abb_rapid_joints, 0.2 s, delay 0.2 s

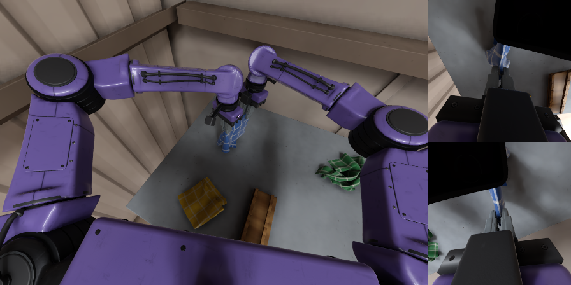R joints 100 16 82 67 -41 -108 -56, 581 -53 150, -4 4 -100, 64 77 0, 11. L joints 114 21 70 95 -45 -89 55, 493 19 150, 6 -5 -100, -64 -77 0, 10. Torso joints 747. Base. Head 9 56. Camera 120 11 601, 55 8 -83, 15 -99 0
T_ROB_R: MoveAbsJ [100.2,16.3,81.7,67.3,-41.4,-107.6,-56.0], vmax, fine, tool0;
T_ROB_R: g_MoveTo 10.6;
T_ROB_L: MoveAbsJ [113.5,20.9,70.3,94.7,-44.6,-88.6,54.9], vmax, fine, tool0;
T_ROB_L: g_MoveTo 9.7;
Set_torso [747.5];
Set_base [0.0,0.0,0.0];
Set_head [8.7,56.1];

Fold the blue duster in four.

T_ROB_R: MoveAbsJ [101.1,17.7,81.6,69.6,-41.4,-107.9,-56.0], vmax, fine, tool0;
T_ROB_R: g_MoveTo 1.5;
T_ROB_L: MoveAbsJ [114.3,21.4,70.6,95.6,-43.9,-89.2,54.3], vmax, fine, tool0;
T_ROB_L: g_MoveTo 49.7;
Set_head [8.7,55.9];
